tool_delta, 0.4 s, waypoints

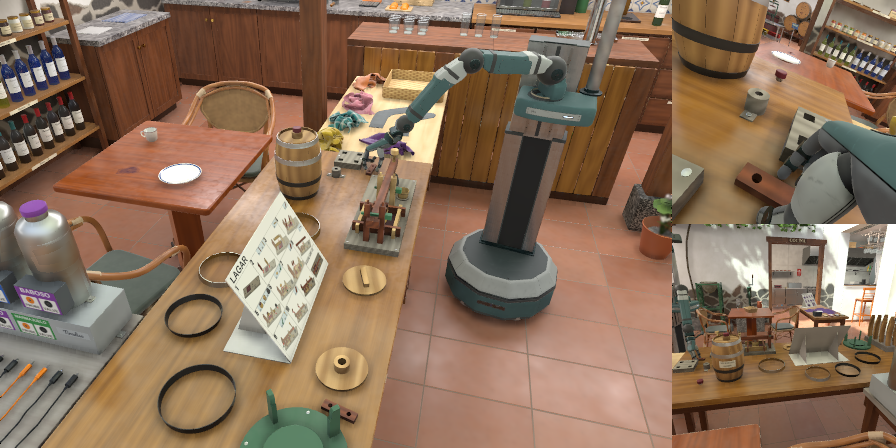R 161 1034 1910, -13 94 -32, -94 0 35, 21, tips 15 21 124, 15 72 126, 6 43 74. Base. Camera 1049, 0 57 82, 100 0 0

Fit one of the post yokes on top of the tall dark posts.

R499500502500500500490t500506500i500491500m500500500 B500500500
